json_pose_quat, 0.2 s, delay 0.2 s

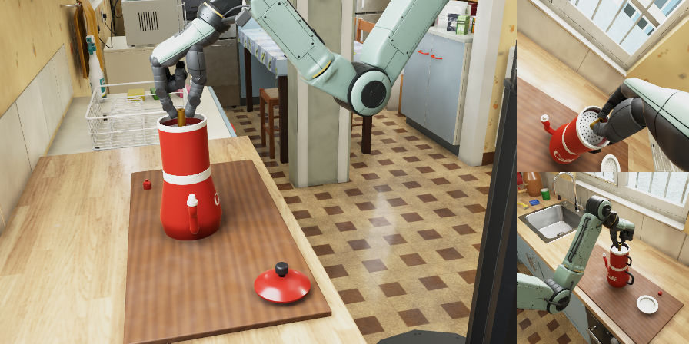R 616 300 265, 4 0 -100, 94 33 3, 3, tips 21 40 149, 22 70 150, 8 54 76, -14 51 68. Camera 299 1202 538, 17 -90 -40, -98 -17 -4
{"arm": {"position": [0.616, 0.300, 0.265], "rotation": [0.015, 0.580, 0.814, 0.011], "gripper": 0.003, "thumb": [0.021, 0.040, 0.149], "index": [0.022, 0.070, 0.150], "middle": [0.008, 0.054, 0.076], "ring": [-0.014, 0.051, 0.068]}}

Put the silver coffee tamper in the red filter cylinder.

{"arm": {"position": [0.616, 0.300, 0.230], "rotation": [0.011, 0.580, 0.815, 0.003], "gripper": 0.000, "thumb": [0.021, 0.049, 0.147], "index": [0.023, 0.061, 0.148], "middle": [0.008, 0.053, 0.077]}}
